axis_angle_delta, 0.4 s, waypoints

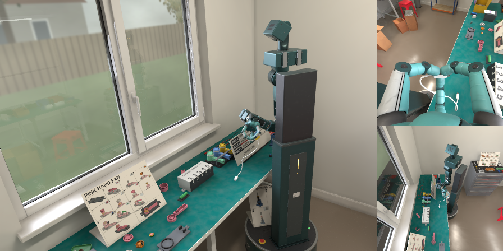R -87 273 1081, -72 47 -51, 68 59 -43, 7, tips 0 -9 133, 8 5 133, -14 8 136. Base. Camera -1454 923 1803, 91 -19 -37, -24 -97 -10

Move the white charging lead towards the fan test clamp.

position: 2.2 -1.2 -9.8; rotation: -0.57 -0.78 -0.26 27.4; gripper: 0.0; thumb: 0.0 0.4 -0.3; index: -0.7 -0.4 -0.6; middle: 1.4 -0.7 -1.0
base: 0.0 0.0 0.0
